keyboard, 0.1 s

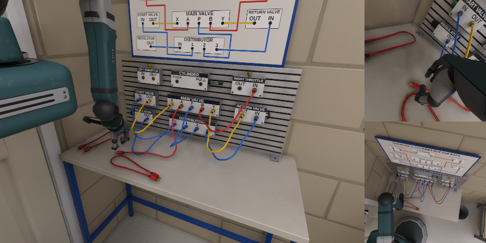R -252 431 718, -13 99 0, 30 4 95, 13, tips 18 27 106, 18 66 108, 6 44 74. Camera 466, 1 39 92, 100 -2 0

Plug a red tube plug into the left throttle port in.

> f9
